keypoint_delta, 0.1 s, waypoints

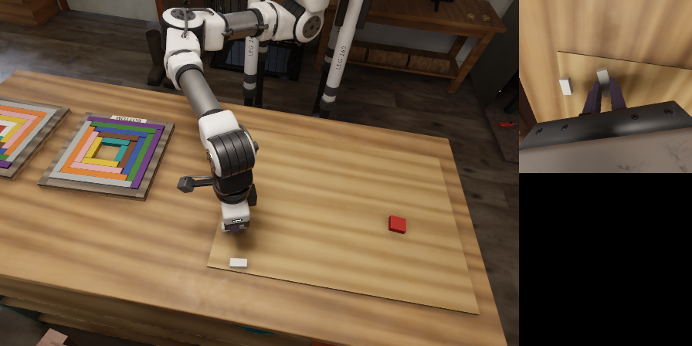R -22 594 323, 1 100 0, -20 0 98, 16. Base. Camera 641, 5 79 61, 100 -6 0

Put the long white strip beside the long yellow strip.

R450473528499500508502500493 B500500500
